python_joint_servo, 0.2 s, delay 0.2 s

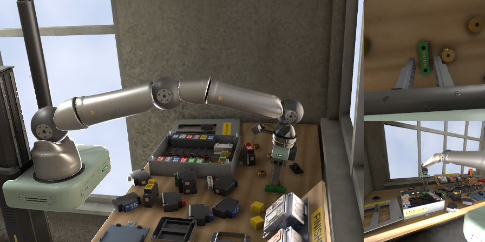R joints -11 71 -8 36 9 83 10, 720 115 48, -18 1 -98, 6 100 0, 30. Torso joints 548. Camera 779 -1079 703, -26 90 -36, 97 25 -7
arm.servo_j([-0.194, 1.244, -0.132, 0.622, 0.161, 1.454, 0.170])
arm.gripper.move(0.030)
torso.move(0.548)

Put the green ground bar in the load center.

arm.servo_j([-0.194, 1.274, -0.130, 0.645, 0.162, 1.393, 0.166])
